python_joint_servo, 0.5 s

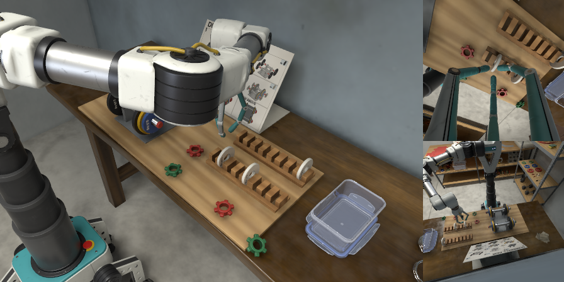R joints 86 66 -97 93 -93 78 -63, 505 -359 156, 0 0 -100, -1 -100 0, 21, tips 0 -17 200, 15 8 199, -15 8 199. Torso joints 407. Base. Camera -70 -881 797, 53 53 -66, 71 -71 0
arm.servo_j([1.495, 1.156, -1.698, 1.617, -1.622, 1.361, -1.094])
arm.gripper.move(0.021)
arm.move_thumb(0.000, -0.017, 0.200)
arm.move_index(0.015, 0.008, 0.199)
arm.move_middle(-0.015, 0.008, 0.199)
torso.move(0.407)
base.move(0.000, 0.000, 0.000)

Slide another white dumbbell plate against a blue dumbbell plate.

arm.servo_j([1.470, 1.160, -1.772, 1.580, -1.631, 1.265, -1.128])
arm.move_index(0.014, 0.008, 0.200)
arm.move_middle(-0.015, 0.009, 0.200)
torso.move(0.405)
